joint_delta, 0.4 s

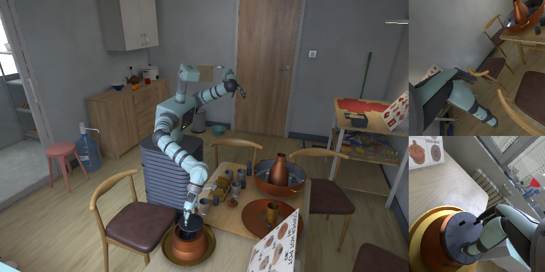R joints 85 88 -97 56 101 -83 116, 489 -713 891, 0 1 -100, -14 -99 -1, 41, tips 13 3 104, 12 76 105, 5 37 55. L joints 129 17 87 124 34 143 8, 350 445 1103, 0 1 -100, -100 9 0, 81, tips 13 10 103, 18 -89 104, 3 -90 105. Torso joints 180. Base. Camera 876 -1447 1658, -36 83 -42, 92 39 -1

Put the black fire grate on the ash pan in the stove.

R464469500433515516497485t500507500i500494500m500500500 L500501500500500500499500 B500500500
